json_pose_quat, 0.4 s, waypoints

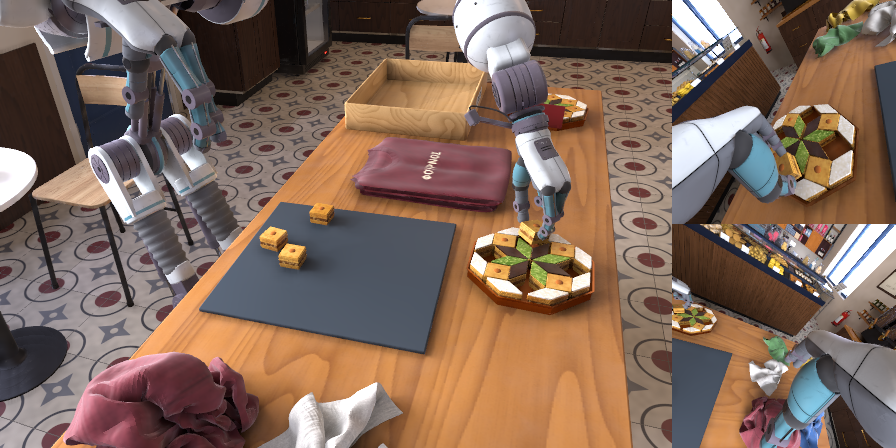R 573 -391 406, 0 0 -100, 100 0 0, 119, tips 21 -14 152, 30 130 154, 6 130 155. L 861 147 70, 0 1 -100, -87 50 1, 21, tips 21 -30 153, 23 -87 154, 9 -55 81. Base. Camera 1122 -764 652, -53 65 -54, 79 61 -5
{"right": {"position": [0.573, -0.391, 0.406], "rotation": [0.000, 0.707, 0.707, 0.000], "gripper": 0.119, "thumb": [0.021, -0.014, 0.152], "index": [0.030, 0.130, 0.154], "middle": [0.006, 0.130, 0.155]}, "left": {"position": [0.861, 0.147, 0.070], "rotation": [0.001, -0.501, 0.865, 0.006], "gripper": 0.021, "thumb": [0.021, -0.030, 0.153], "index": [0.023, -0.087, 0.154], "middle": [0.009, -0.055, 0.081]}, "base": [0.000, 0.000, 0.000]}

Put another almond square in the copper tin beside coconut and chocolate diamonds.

{"left": {"position": [0.864, 0.150, 0.070], "rotation": [0.002, -0.504, 0.864, 0.005], "gripper": 0.006, "thumb": [0.022, -0.035, 0.152], "index": [0.023, -0.082, 0.154]}}
